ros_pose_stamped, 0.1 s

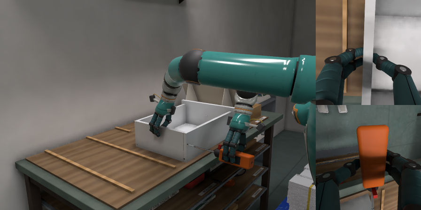R 345 106 77, 1 33 -94, 1 94 33, 35, tips 0 -21 142, 12 31 148, -12 31 148. L 670 106 104, 34 -1 -94, -2 -100 0, 8, tips 0 12 144, 12 -14 146, -12 -13 146. Base. Camera -44 943 480, 63 -74 -24, -76 -65 -3
right_pose: {position: {x: 0.3447, y: 0.1055, z: 0.0771}, orientation: {x: 0.006, y: 0.986, z: 0.167, w: 0.003}}
right_gripper: {position: 0.0349}
right_thumb: {thumb_x: 0.0000, thumb_y: -0.0208, thumb_z: 0.1424}
right_index: {index_x: 0.0115, index_y: 0.0313, index_z: 0.1478}
right_middle: {middle_x: -0.0115, middle_y: 0.0311, middle_z: 0.1478}
left_pose: {position: {x: 0.6703, y: 0.1065, z: 0.1040}, orientation: {x: 0.985, y: -0.010, z: 0.174, w: 0.002}}
left_gripper: {position: 0.0084}
left_thumb: {thumb_x: 0.0000, thumb_y: 0.0120, thumb_z: 0.1444}
left_index: {index_x: 0.0115, index_y: -0.0136, index_z: 0.1460}
left_middle: {middle_x: -0.0115, middle_y: -0.0135, middle_z: 0.1460}
base: {forward: 0.0000, left: 0.0000, turn_left: 0.000}

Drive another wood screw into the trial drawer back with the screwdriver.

right_pose: {position: {x: 0.3444, y: 0.1054, z: 0.0783}, orientation: {x: 0.005, y: 0.986, z: 0.167, w: 0.004}}
right_gripper: {position: 0.0204}
right_thumb: {thumb_x: 0.0000, thumb_y: 0.0108, thumb_z: 0.1237}
right_index: {index_x: 0.0115, index_y: 0.0016, index_z: 0.1385}
right_middle: {middle_x: -0.0115, middle_y: 0.0018, middle_z: 0.1386}
left_pose: {position: {x: 0.6699, y: 0.1064, z: 0.1049}, orientation: {x: 0.985, y: -0.010, z: 0.174, w: 0.002}}
left_gripper: {position: 0.0000}
left_thumb: {thumb_x: 0.0000, thumb_y: -0.0174, thumb_z: 0.1257}
left_index: {index_x: 0.0115, index_y: 0.0121, index_z: 0.1330}
left_middle: {middle_x: -0.0115, middle_y: 0.0128, middle_z: 0.1329}
